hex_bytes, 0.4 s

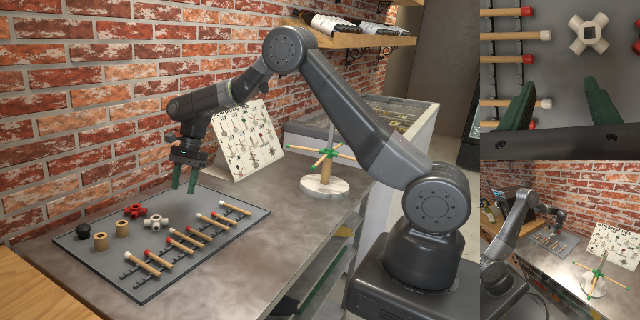R -151 453 949, -14 94 -30, -85 4 53, 52. Base. Camera 577, 2 35 94, 100 -5 0

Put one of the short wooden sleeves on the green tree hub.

C2BABDA75725AA984E87F800800800
